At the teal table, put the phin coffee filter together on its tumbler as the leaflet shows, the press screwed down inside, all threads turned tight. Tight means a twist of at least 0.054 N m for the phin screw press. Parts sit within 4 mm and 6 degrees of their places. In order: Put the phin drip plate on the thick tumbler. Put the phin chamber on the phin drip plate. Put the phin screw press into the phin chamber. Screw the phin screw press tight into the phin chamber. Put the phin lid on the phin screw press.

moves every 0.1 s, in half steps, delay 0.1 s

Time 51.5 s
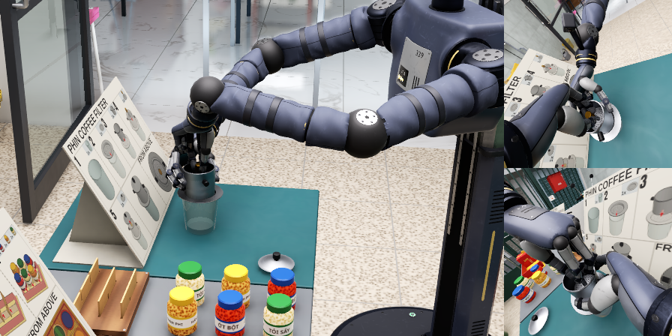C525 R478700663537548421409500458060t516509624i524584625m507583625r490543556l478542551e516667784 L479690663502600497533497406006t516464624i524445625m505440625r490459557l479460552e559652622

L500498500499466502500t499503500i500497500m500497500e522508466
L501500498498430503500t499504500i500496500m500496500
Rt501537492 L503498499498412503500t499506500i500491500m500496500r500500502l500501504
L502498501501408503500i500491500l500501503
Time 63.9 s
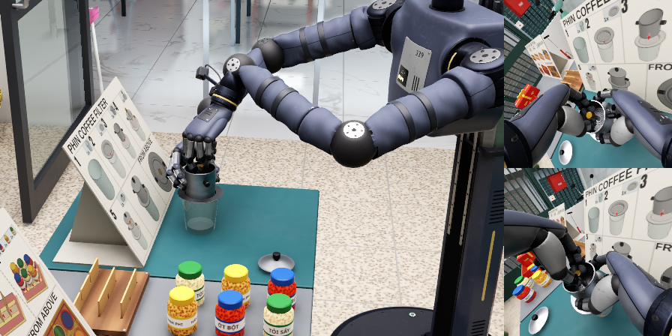C525 R478700664537548421409500458060t514509624i523584625m506583625r490543556l478542551e516667784 L479690663501600499562501578010t515467625i524443625m506441626r490460566l479461560e555661633

L503498499498480499500t502490496i499502498m500505497r500500498l500499498e489458507
L503498499501532498500t502485495i499503497m500506496r500500497l501500497
L502500497502576497500t501488497i499505498l501499497e529494426
L502500497502604497500t500489497r500500497l501499497
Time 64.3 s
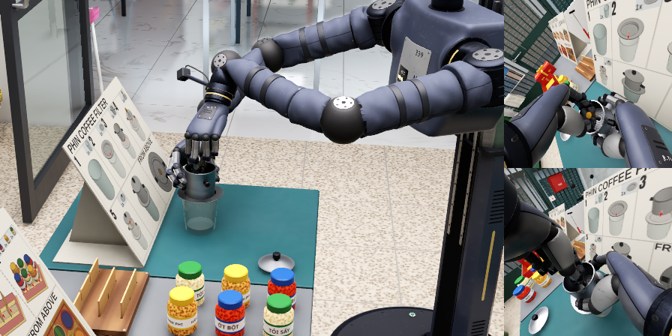C525 R478699664537548420409500458060t514509624i523584625m507583625r490543556l478542551e516667784 L479690663501600497547502588007t516465624i524444625m506442625r490460564l479461558e552652635

L504498498502618497500t500488496i498506498m499507497r500500497
L503500499502620497500t500486495i498507497m499508496r500500497l500500498
L501498498502612497500t500484495i498508497m499509496r500500497l500500498
L501498498503604499500t500484494m500509496l500500498
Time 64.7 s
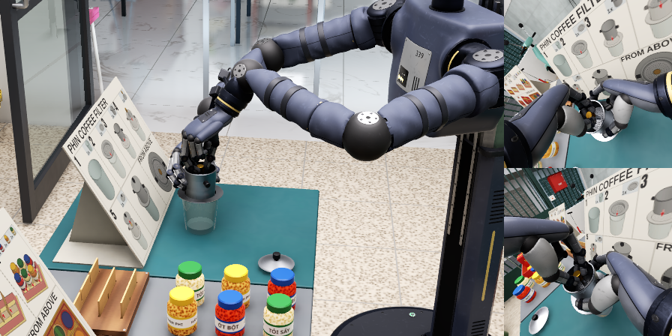C525 R479700663537548421409500458060t514509624i523584625m506583625r490543556l478542551e516667784 L479690663502600497597499526007t516465624i524444625m506442625r490460561l479460555e562653617

L498498499503598499500r500499497l500499498
L499500497504596498500t499484494l500499498
L499498497504594498500
L498498499503594499500r499499499l500499499
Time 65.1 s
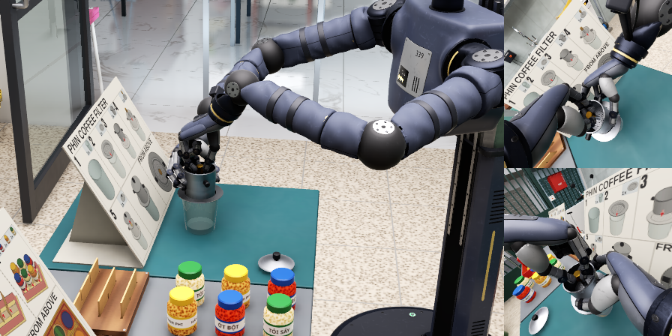C525 R478700663537548421409500458060t514509624i523584625m506583625r490543556l478542551e516667784 L479690663502600497584497446006t516464624i524444625m506442625r491459557l479459552e566654613

L498500499501594498500
L498500499502588497500t499491497i499505498m500505497
L500498500501576498500t500499500i500501500m500501500r501501500l500501500
L501498503501542498500t500501500i500499500m500499500
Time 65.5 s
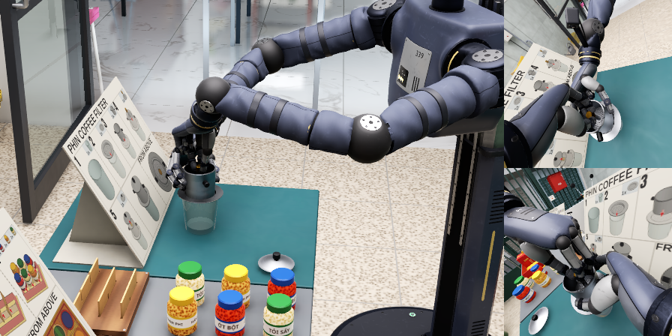C525 R478700663537548421409500458060t515509624i523584625m506583625r490543556l478542551e516667784 L479690662501600497540497409007t516464624i524444625m506442625r490458557l478458551e560653621

L501498503500492500500t500502500i500497500m500497500
L501498498499448502500t500503500i500496500m500496500
L502498497499420502500t500505500i500492500m500494500r500500502l501500501e544510435
L503498499499410502500i500493500l500500502
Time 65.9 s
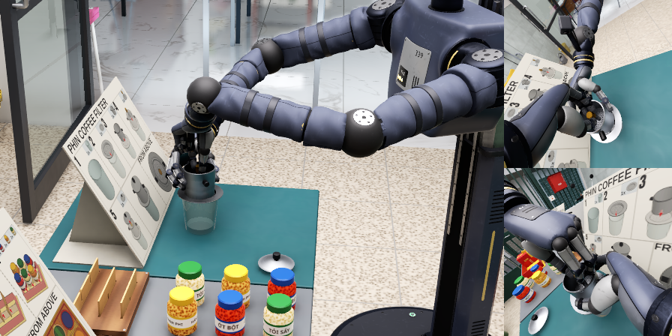C525 R478700664537548421409500458060t515509624i523584625m506583625r490543556l478542551e516667784 L479690663501600497539497408013t516467624i524441625m506439625r491459557l478459551e560653621

L502498504500408504500r499500505l500501505e534516462
L501500505500408504500t499501500i500499500r499501504l500501503e519542490
L500500504499404502500t499501500e505568524
L499500502499392502500r500500502l500500502e487556543
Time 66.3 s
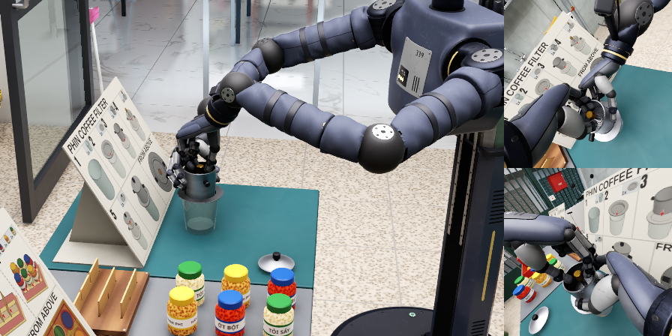C525 R479700663537548421409500458060t515509624i523584625m506583625r490543556l478542551e516667784 L479690663501600497592498460022t515471624i524434625m506434626r490460562l478460555e567661615

L498500499499382502500t500496500i500505500m500505500r500500504l501501504
L498498499498380503500
L499500502496380502500i500505500m500506500
L501502503497380501500t500496500i500505500m500506500e446482589
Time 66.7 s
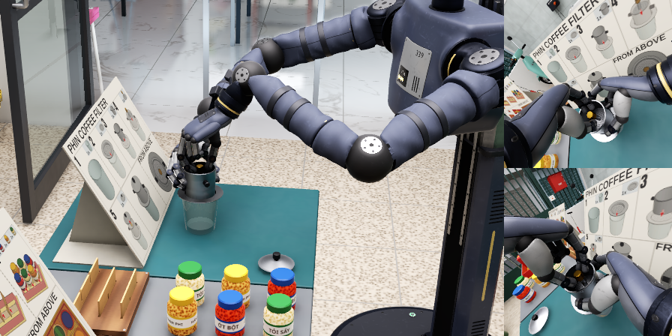C525 R478700663537548421409500458060t515509624i523584625m506583625r490543556l478542551e516667784 L479690663501600498595500533016t515469624i524438625m506438626r490460565l479461559e562665623

L501504503497390501500i500505500m500506500e449454577
L502500501497412501500t500496500i500505500m500501499e456440560
L503498499497448501500t501500500i500502500m500502499e473444531
L503498499498502499500t501493498i499503499m500505498r500500499e496452484
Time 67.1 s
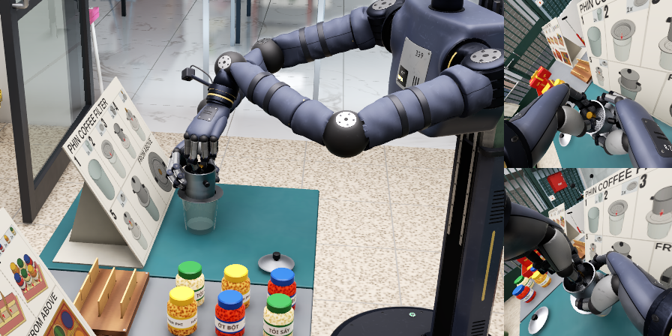C525 R478700664537548421409500458060t514509624i523584625m506583625r490543556l478542551e516667784 L479690663501600498540502592010t515467625i524443626m506441626r490460566l479461559e552655639

L502500497499550497500t502487495i498506497m500509496r500500497l500500498e518470441
L502500497502588497500m500508497l501500497
L503500499503610495500t501486495i498507497m500507497r500500497
L503500499502620497500t500484495i498508497m499507497r500500497l501499497
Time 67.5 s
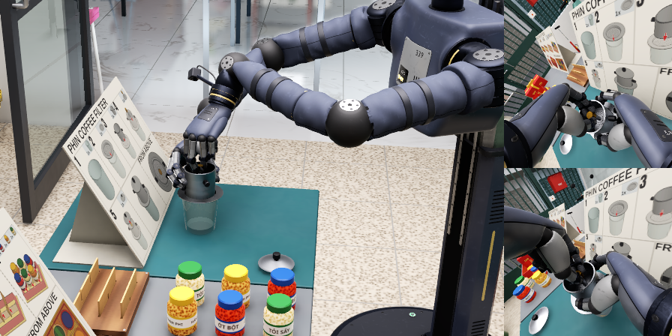C525 R478700664537548421409500458060t514509624i523584625m506583625r490543556l478542551e516667784 L479690663501600497567501574007t516466624i524443625m506443625r490460564l479461558e555651629

L502500501502618497500t500483494i498509497m499508496r500500497
L500498500504610498500t499483494r500500497l500500498
L500498500504602498500r500500497l500500498
L500498500503598499500l500500498
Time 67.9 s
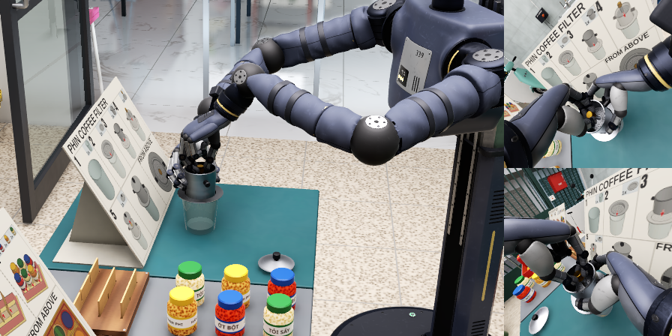C525 R479700663537548421409500458060t514509624i523584625m506583625r490543556l478542551e516667784 L479691663502600497600498499007t517465624i524443625m506443625r490460560l479460555e565653614

L500498500503594499500
L498498499504592498500m500509496r500499498l500499498
L498500499502594497500
L500500500501594498500t499486495i499508497m500507497
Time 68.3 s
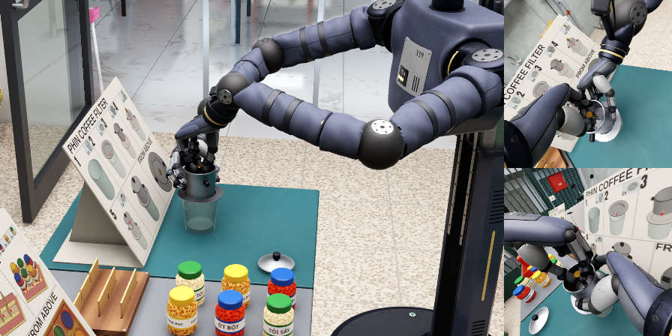C525 R479699663537548421409500458060t514509624i523584625m507583625r490543556l478542551e516666784 L479690663502600497575497434007t516465624i524443625m506443625r490460558l479460552e565654613

L500498500503584499500t499494498i499503499m500503499r500500501l500500501
L500498500503570499500t500501500i500499500m500499500r500501501l500501501
L502498501500542500500t500502500i500498500m500498500
L502496501499516502500t500503500i500497500m500497500
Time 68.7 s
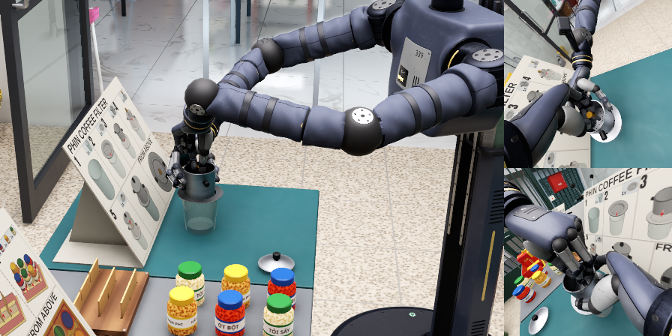C525 R478700663537548421409500458060t514509624i523584625m507583625r490543556l478542551e516666784 L479690663502600498520498402009t516466624i524442625m506442626r491460558l478460552e556651627

Lt500503500i500496500m500496500
Lt500505500i500493500m500493499r500500503l500500502
Lt499503500l501502503
Lt499502500l501501505
